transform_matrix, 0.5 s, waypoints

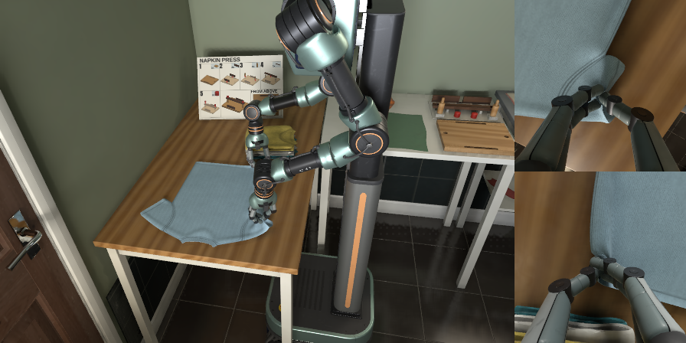R 281 -131 806, -8 22 -97, 95 32 0, 0, tips 0 -4 144, 12 -6 143, -12 8 146. L 211 164 818, 14 -23 -96, -90 -44 -3, 0, tips 0 6 146, 12 -3 147, -12 -5 145. Base. Camera -28 1102 1740, 20 -77 -60, -98 -21 -5
right matrix: -0.308 0.948 -0.080 0.281 0.921 0.318 0.224 -0.131 0.238 -0.005 -0.971 0.806; gripper: 0.000; thumb: 0.000 -0.004 0.144; index: 0.012 -0.006 0.143; middle: -0.012 0.008 0.146
left matrix: 0.414 -0.899 0.142 0.211 -0.871 -0.437 -0.225 0.164 0.264 -0.030 -0.964 0.818; gripper: 0.000; thumb: 0.000 0.006 0.146; index: 0.012 -0.003 0.147; middle: -0.012 -0.005 0.145
base: 0.000 0.000 0.000

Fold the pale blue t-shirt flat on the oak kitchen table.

right matrix: -0.189 0.970 -0.150 0.288 0.952 0.219 0.216 -0.131 0.242 -0.102 -0.965 0.816; thumb: 0.000 0.006 0.139; index: 0.012 -0.007 0.143; middle: -0.012 -0.002 0.143
left matrix: 0.300 -0.953 0.048 0.232 -0.915 -0.302 -0.268 0.163 0.270 0.036 -0.962 0.848; thumb: 0.000 -0.019 0.130; index: 0.012 0.019 0.135; middle: -0.012 0.012 0.136
